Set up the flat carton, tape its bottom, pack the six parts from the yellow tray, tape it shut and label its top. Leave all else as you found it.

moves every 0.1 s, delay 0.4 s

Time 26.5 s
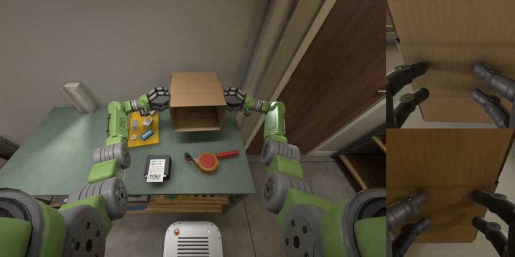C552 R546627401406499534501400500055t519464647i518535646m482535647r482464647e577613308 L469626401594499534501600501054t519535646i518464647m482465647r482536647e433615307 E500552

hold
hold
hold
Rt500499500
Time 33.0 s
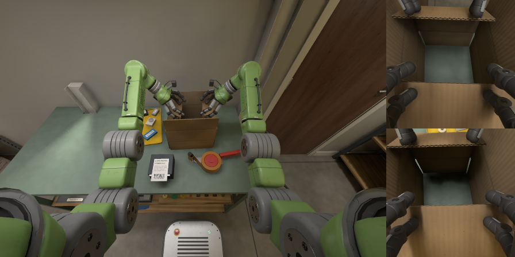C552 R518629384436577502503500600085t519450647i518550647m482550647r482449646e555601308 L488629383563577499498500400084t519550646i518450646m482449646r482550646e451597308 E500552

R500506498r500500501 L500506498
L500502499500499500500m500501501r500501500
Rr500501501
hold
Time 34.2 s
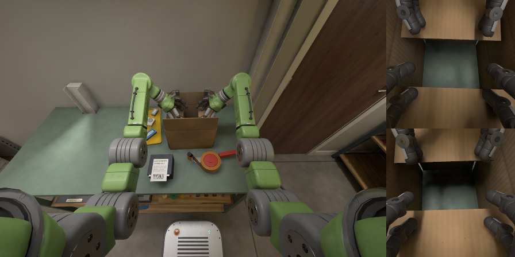C552 R513640384436577500500500600084t519450647i518550647m482551646r482448647e553606308 L489640383564577501502500400084t519550646i518450646m482450647r482550647e452603306 E500552

R467500501501496500500 L467500497499496500500r500500499 B497490479
R466500500501496500500 L466500497500496500500 B497489478
R466500500500496501500 L466500497500496501500 B497489479
R469500500500496501500 L469500496500496501500 B497490480
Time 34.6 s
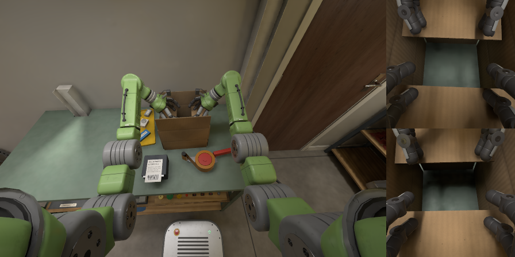C552 R502640385436577496494500600084t519450647i518550647m482551646r482449647e548603311 L479639383564577505507500400084t519550646i518450646m482450647r482551647e447604304 E500552

R472500499501497500500 L472500496500496500500 B497491482
R476500498501498500500m500500501 L476500496500497500500m500499501r500500501 B497492484
R481499498501498500500 L481499496500498500500 B498494488
R487499498500498500500r500499500 L488499496 B499495491
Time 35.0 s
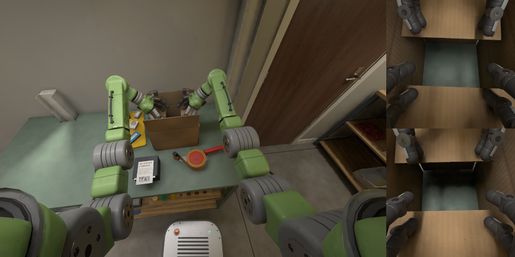C552 R487640386436577492488500599085t519450647i518550647m482551646r482450646e540599314 L464639383564577508513500401084t519550646i518450646m482450646r482550646e441604303 E500552

R492500499500499500500m500499500 L493500498500499500500 B500497495
Lm500501500
Rr500499500
hold
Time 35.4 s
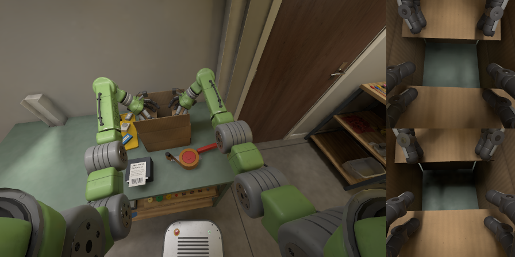C552 R476640386436577490484500599085t519450647i518550647m482551647r482451647e535595317 L453639381563577512518500402084t519550646i518450646m482449647r482550647e436603301 E500552

hold
R505488499t500504500i500497500m500496500r500505501 L490477495500499500500t500505500i500495500m500495499r500504499
R510478499500499500500t500510500i500491500m500490500r500511501 L481455492t500511500i500489500m500488499r500511499
R512473499t500511500i500489500m500488500r500512500 L480451492502503503500t500515500i500485500m500482499r500516499
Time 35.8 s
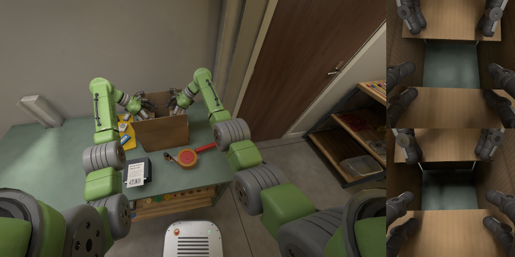C552 R474640386437577489483500599085t519450647i518550647m482550647r482450646e533594317 L451639381563577512518500402084t519550646i518450646m482450647r482551647e435603301 E500552

R511473499500499501500t500508500i500489500m500488500r500511500 L486459495505509507500t500517500i500483500m500483500r500520499
R511473499t500505500i500488500m500488500r500512500 L495471501508518511500t500513500i500486500m500487500r500514500
R511474499499499502500t500508500i500488500m500488500r500512500 L503483505510526515500m500494500r500507500
R511475499497500504500t500512500i500488500m500488500r500513500 L507490508511531518500t499503500
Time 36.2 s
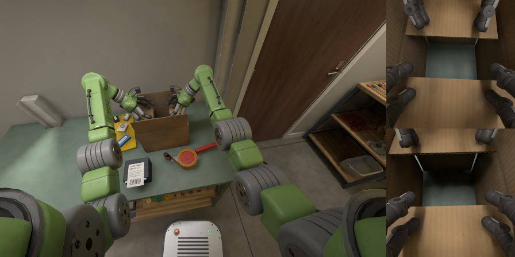C552 R476635386437577489483500598077t519454647i518547647m482546647r482454647e534592317 L447630380563577513520500402094t519555646i518445647m482445646r482555646e434597300 E500552

R511476497497501506500t500512500i500494500m500494500r500506500 L508491508512532519500r500499501
R512478494496502507500t500506500i500494500m500495500r500505500e506497501 L509491507512532519500e518488513
R512479491495503509500i500497499m500498499r500502499e512499498 L509491505512532519500
R511481488495503510500t500505498i500490497m500491497r500510497 L509491505513532519500
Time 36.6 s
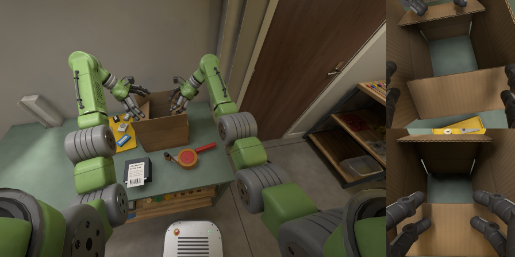C552 R480624386436576488482500598053t519464647i518533647m482531647r482468647e537587318 L443618380553584507494512401126t519573646i518426647m482426646r482575646e434586305 E500552

R511485485495504510500t500502500i500498500m500499500r500501500 L508492505513532519500
R510489482495504509500t500504499i500495499m500495499r500505499 L508493506512531519500
R509491480495503509500t500500501i500503501m500503501r500497501 L508494507511531519500
R508494477496502508500m500503501 L511495514508527515500
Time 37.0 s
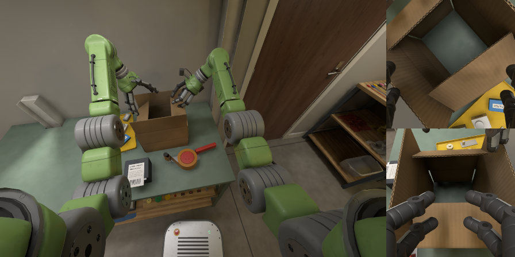C552 R484615384428568486484504599034t519475647i518525647m482524647r482476647e541585317 L445616383530595503444520420126t518575646i518426647m482426646r482574647e441582309 E500552

R508497476496502507500 L514498521504521511500
R506499478497502506500 L516500527499512505500
R505499481497502505500 L516502530495504501500
R504499482498501504500 L516502530494501499500
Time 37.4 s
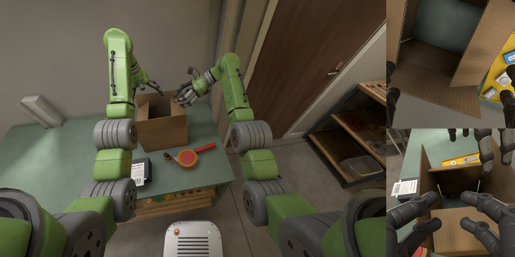C552 R488610378419556486490509599026t519478646i518520646m482519646r482480646e546590310 L448613387505599512410510459126t518575646i518426647m482426646r482574647e449587311 E500552

R505499479498501504500 L511509520495500499500
R506499475497502506500 L505519506496500498500
R506498471497502507500 L501526498
R506498470497502506500 L499527496
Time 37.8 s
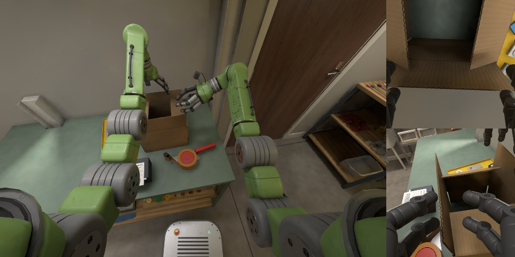C552 R490608369413548488493512599029t519477647i518523646m482523647r482478646e549596301 L454614399498599511402501478126t518575646i518426647m482426646r482574647e454585322 E500552

R505503477498501504500 L500530497
R503510487 L500532498
R501518495 L500532499
R500524500 L500528499500500500500
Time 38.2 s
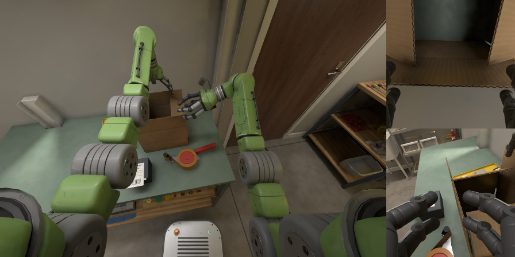C552 R492608359409541489495515599029t519477647i518523646m482523647r482478646e551602290 L457621404500600503402501479126t518575646i518426647m482426646r482574647e455579327 E500552

R499524503 L500526498t501499500
R499518504 L500523498i500502500
R499510503 L499517497t501499500i500501500
L499509497
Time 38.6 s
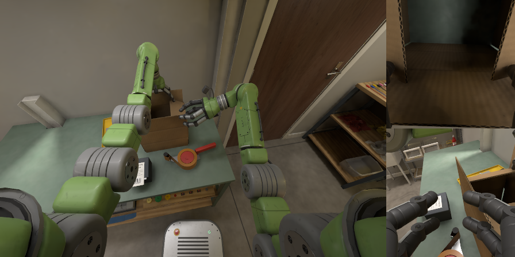C552 R494611353408537490496517599029t519477647i518523646m482523647r482478646e552606284 L457634405500600504402501479126t518575646i518425646m482426646r482574647e455587327 E500552

R499500499 Lt500499501
hold
Li500502501
hold
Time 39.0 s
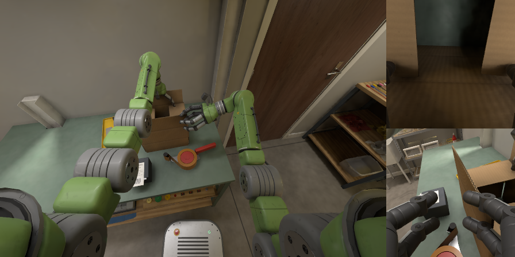C552 R494620354408537489495517598029t519477647i518523646m482523647r482478646e552609285 L457642405500600504402501479126t519574646i518426646m482426646r482574647e455590326 E500552

R500500500
R500500501
Li500502501
hold
hold
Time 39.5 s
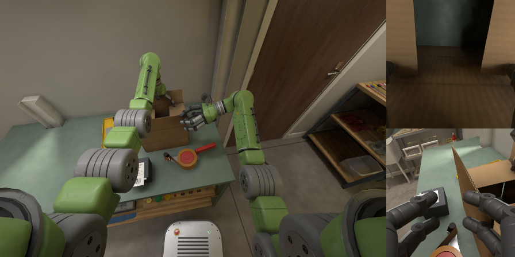C552 R493620355408537489495517598029t519477647i518523646m482523647r482478646e552609285 L457642405500600504402501479126t519574647i518425646m482426646r482574647e455591326 E500552

R498499507 Li500503501
R496498514
R496498518
R495499519 Lt500500499i500503502
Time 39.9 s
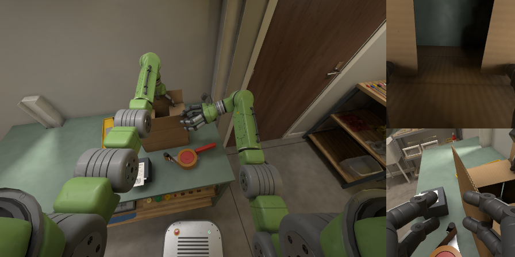C552 R494620355408537489495517598029t519477647i518523646m482523647r482478646e552609285 L457642405500600504402501479126t519574647i518425646m482426646r482574647e455591326 E500552

R494503521m500505501 Lt500499500
R493507522m500507501
R493516519504497501500m500510502 Lt500499501
R493524513509493501500m500512502
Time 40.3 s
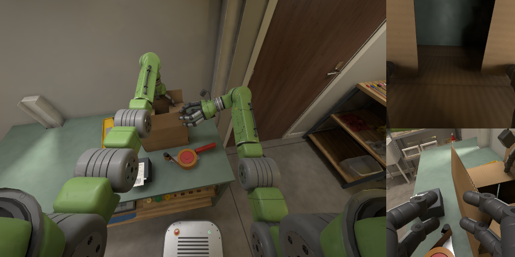C552 R492619361408537489495517598029t519477647i518523646m482518646r482478646e551607290 L457642405500600504402501479126t518574647i518426646m482426646r482574647e455591326 E500552

R493529503517490502500m500514503 Li500503501
R492531493524489504500m500512502 L500501497
R492529487528492505500m500510502 L500488496t501499500m500499500
R494526485528497505500 L501471497
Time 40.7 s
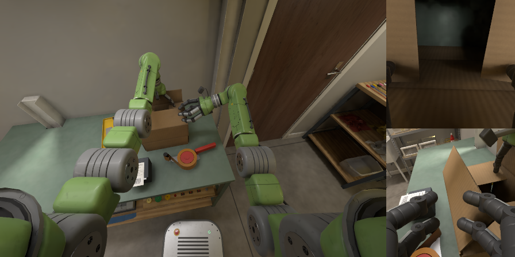C552 R491624370408537488492513599029t519477647i518523646m482517645r482478646e551605299 L456642405501600504402501479126t518574646i518426647m482426646r482574647e455590326 E500552

R495521486523499504500m500505502 L503457498i500500499
R496517488517499503500m500501501 L506454496i500498499
R497512493509499502500m500496500 L507466490t500501500
Rm500492500 L507482484
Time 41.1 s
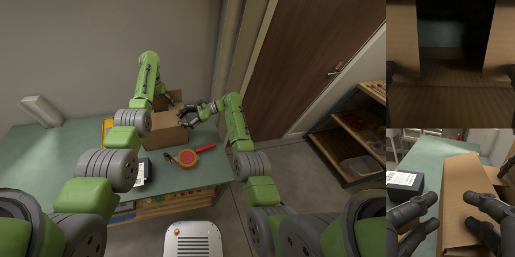C552 R488634367407536490481476595029t519477647i518523646m482527647r482478646e550612297 L457639404500600504402501479126t518574647i518428648m482426646r482574647e455590325 E500552

Rm500490499 L506495477
Rm500491499 L503503471m500499500
R499505498498500499500m500493499 L498510469
Rm500496500 L492515470
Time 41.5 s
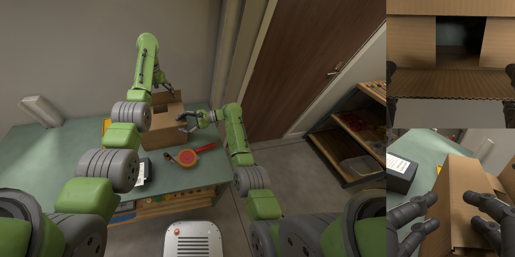C552 R487638365406533498482454587029t519477647i518523646m482533648r482478646e550621289 L459623403500600504402501479126t519574647i518426647m482426647r482574647e456583327 E500552

L488520474
L487524479
Rr500503500 L487525485m500505502
Rr500504500 L489524490m500506502
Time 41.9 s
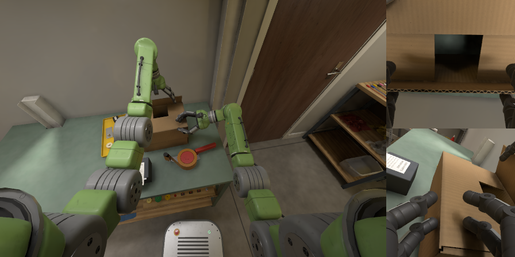C552 R487639365406533498482455587029t519477647i518523646m482523646r482475647e550621289 L460624391500600505402501478126t519574647i518426647m482423646r482574647e457591318 E500552

L492524493m500508503
Rr500501500 L494523496t498503499
R499504499m500493498 L495516499m500507503
Rm500491497r500499500 Lt497504498m500506502r500500499
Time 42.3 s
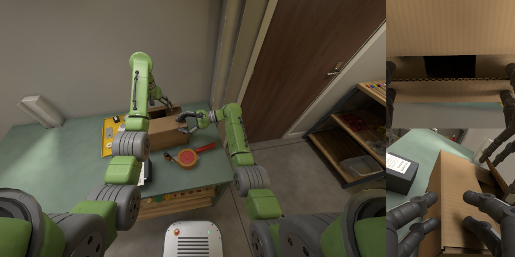C552 R487639365406533497482455588029t519477647i518523646m482525648r482476647e550621289 L455632384501600506402502479126t520572647i518426647m482421645r482574647e454600311 E500552

Rm500490497 Lt496504498m500506502
Rm500489497 Lm500507502
R500502497498500499500t500497500i500503500m500492497r500497500 L495502499t497500499i500503500m500507502r500496501
R503494495495500499500t500492500i500508500m500498497r500492500 L493491502502500500500t498493499i500508500m500511501r500490501
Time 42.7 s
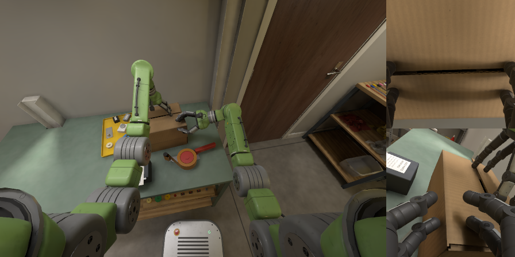C552 R487639365406533498482455588029t519477647i518523646m482527648r482478647e550621290 L454638383499600505402500479126t521572648i518426647m482425646r482574647e454606309 E500552

R508486493492499500500t500488500i500512500m500504498r500488500e501498501 L490477507505500501500t499489500i500511500m500514501r500485501e497485501
R514482495491499501500m500508499r500490500e502501503 L486465512509500502500t499489500i500511499m500513500r500486500e495479502
R521482499492499501500m500510501e504501505 L483460516511500502500t500491500i500504499m500505500r500495500e494478503
R529485504491498502500m500508502e505501507 L489458517510496500500t500496500i500504500m500505500r500497500e494475506
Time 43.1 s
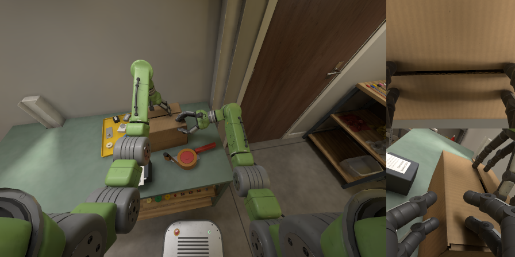C552 R487639365406533497482456588033t519476647i518524647m482526647r482476647e550621289 L454638383500600505402501479126t520571647i518428647m482426646r482574646e453605309 E500552

R535486510491498502500 L500458517507491496500t500497502i500514502m500515502r500484502
R540492513492499500500 L517465515501484490500t500486502i500531500m500532500r500468500
R541498511494500497500 L532473512496479485500t500475500i500542496m500541496r500460496
R541507506497501493500 L540480509493476482500t500504499i500488499m500488499r500514499
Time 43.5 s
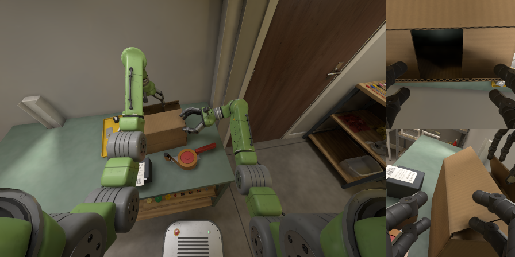C552 R495632363405531493482467593053t519465647i518535646m482532646r482465647e553621290 L448623389498598518403502478103t518558647i518440646m482439647r482559646e452598309 E500552

R540512502499502489500 L542486507491475481500t500514498i500474500r500527500
R539517499501503487500 L543491506491475480500e505479513
R538520497502503485500 L542495506492475481500m500489498e505490511
R538522497503503484500 L541498507491475480500e505499510
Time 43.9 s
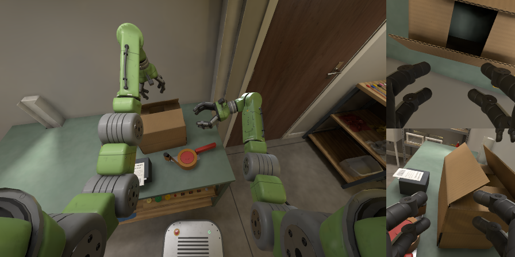C552 R512629368406532488481478596054t519465647i518535646m482536647r482465647e559615298 L457609396509598518413516453051t519540648i518473646m482473646r482527646e452583313 E500552

R538522498503503484500 L542500507491475480500e505503508
R538523498502503484500 L542502507491475480500e506507504
R538522498502503484500 L542501507492475480500
R538523497502503484500 L542502506492475480500
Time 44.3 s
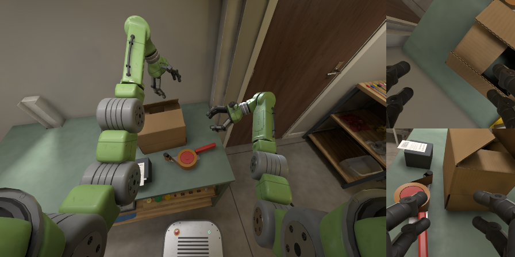C552 R529639368414550493481480596054t519465647i518535646m482536647r482465647e564614298 L476606399531594512444528422099t519558647i518443647m482443647r482557647e455573318 E500552

R538522497503503484500 L543502506492475480500
R538521497503503484500 L543502506491475480500
R538521497503504484500 L542502506491475480500
R537522498503504484500 L542501506492475480500
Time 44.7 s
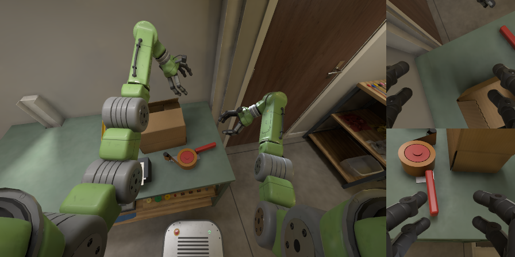C552 R546648368427569499481481596054t519465647i518535646m482536647r482465647e568614296 L495605403552584515485526405100t519558647i518442647m482442647r482558647e458573319 E500552

R534522498502503485500 L540500505493477481500
R521513498501502490500 L524500503496485488500
L508500500
R499499499
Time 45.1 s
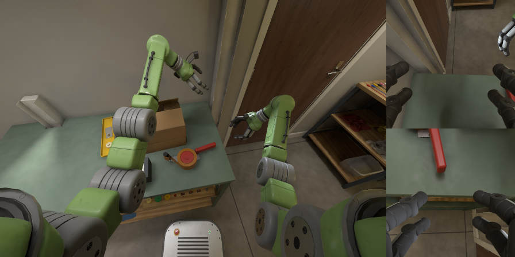C552 R564658368445583505482482597054t519465647i518535646m482536647r482465647e571618293 L515605407566570527528510404100t519558646i518442647m482442647r482558647e462580316 E500552

hold
hold
hold
L499500499
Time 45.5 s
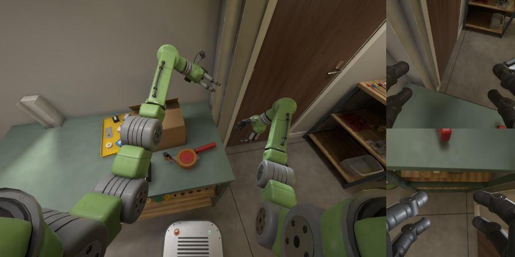C552 R572663368455589508482483597054t519465647i518535646m482536647r482465647e571621292 L524605409570562535545500411100t519558646i518442647m482442647r482558647e465586313 E500552

R499498498 L499501499
hold
R498499498
hold
hold
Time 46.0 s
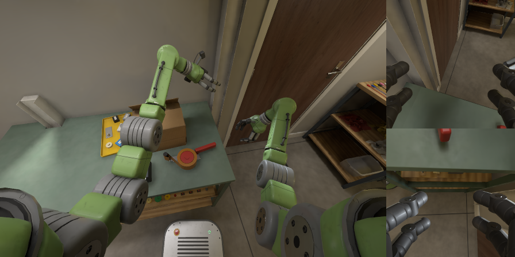C552 R572663368455589508482483597054t519465647i518535646m482536647r482465647e571621292 L524605409570562535545500411100t519558646i518442647m482442647r482558647e466586313 E500552

B497503503
B489512513
R498498498 B478523525
L492496494500500499500 B469533536
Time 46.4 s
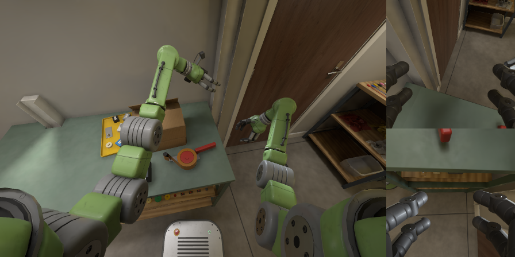C552 R572663367455589508482483597054t519465647i518535646m482536647r482465647e571621292 L524605409570562535545500411100t519558646i518442647m482442647r482558647e466586313 E500552

B464538541
B464538541
L500499498 B469532536
B478523526
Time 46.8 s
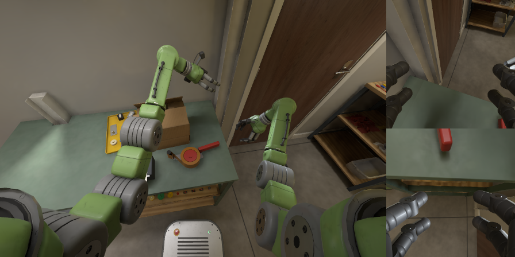C553 R570664366454589507482483597054t519465647i518535646m482536647r482465647e567621289 L522606408570563535545500411100t519558646i518442647m482442647r482558647e462586310 E500552

B490510512
hold
hold
hold
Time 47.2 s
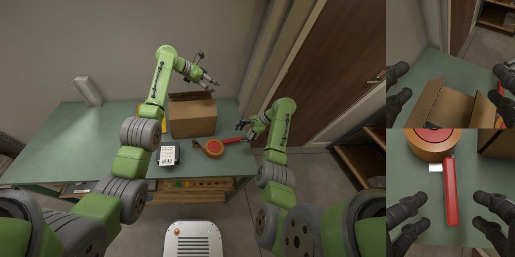C552 R573662368456589508482482597054t519465647i518535646m482536647r482465647e575622293 L524604409571561535545500411100t519558646i518442647m482442647r482558647e469586314 E500552

hold
hold
hold
hold
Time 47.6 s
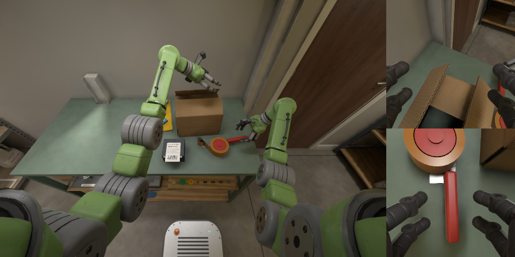C552 R572664368455589507482483597054t519465647i518535646m482536647r482465647e571621293 L524606409570562535545500410100t519558646i518442647m482442647r482558647e466586313 E500552

hold
hold
R492519502500499500500t500502500i500498500m500498500r500502500
R482535503500498500500t500505500i500495500m500495500r500505500
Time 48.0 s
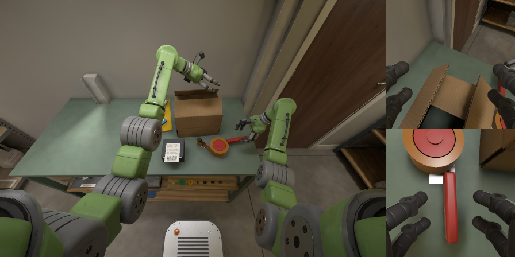C552 R572663368455589508482482597054t519465647i518535646m482536647r482465647e572622292 L523605409570562535545500411100t519558646i518442647m482442647r482558647e466586313 E500552

R479536501t500505500m500494500r500505500
R483527500t500506500i500495500m500494500r500505500
R488520500501500499500t500506500i500495500m500494500r500505500
R493514500t500506500i500495500m500494500r500505500
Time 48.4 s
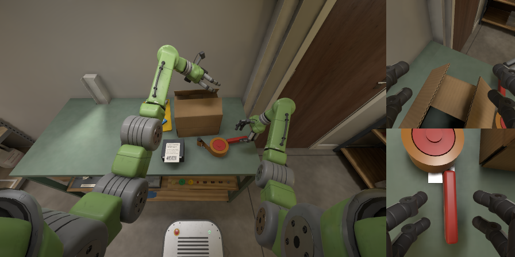C552 R570667368455589507481483597053t519465647i518535646m482536647r482465647e570623292 L524606409570562535545500411100t519558646i518442647m482442647r482558647e465586313 E500552

R496507500t500506500i500495500m500494500r500505500
R498502499t500506500i500495500m500494500r500505500
Rt500506500i500495500m500494500r500505500
Rt500506500i500495500m500494500r500505500
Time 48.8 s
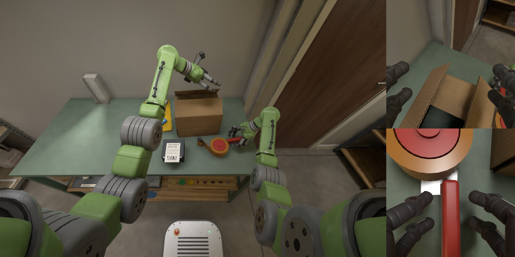C552 R564680369455589506480483596040t519473647i518529647m482529647r482471647e568628291 L524605409570562535545500411100t519558646i518442647m482442647r482558647e466586313 E500552

Rt500506500i500495500m500494500r500505500
Rt500501500i500495500m500494500r500506500
Ri500498500m500494499r500506500
R499498499t500506498i500494498m500493497r500506498
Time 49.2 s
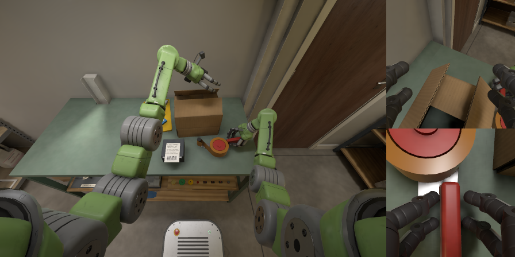C552 R562682369455589507480483596027t519480647i518523647m482522647r482477647e567628291 L524605409570562535545500411100t519558646i518442647m482442647r482558647e466586313 E500552

Rt500516493i500481492m500480491r500520491
Rt500524488i500469484m500468482r500532483
Rt500525487i500465481m500464479r500535480
Rm500465480r500534482
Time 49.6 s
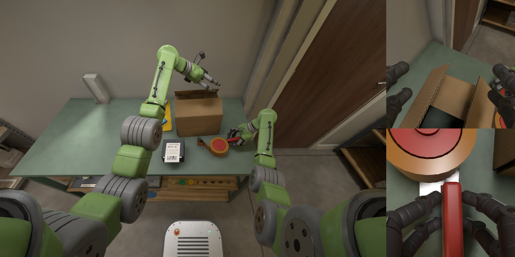C552 R563682369455589507480483596021t519483647i518520647m482517648r482481647e567628291 L524605409570562535545500411100t519558646i518442647m482442647r482558647e466586313 E500552

R499499499i500466482
hold
hold
hold
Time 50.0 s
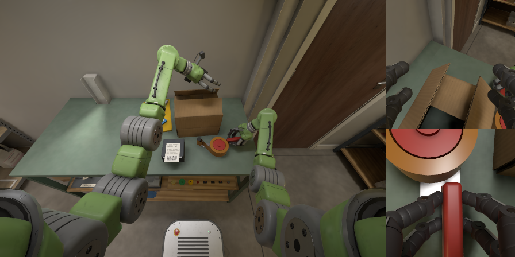C552 R563682369455589507480483596016t519486646i518518646m482515646r482483646e567628291 L524605409570562535545500411100t519558646i518442647m482442647r482558647e466586313 E500552

R499482499
R499465499
R501450499503498500500
R503441499506496500500i500468483m500467482
R509434500512493500500
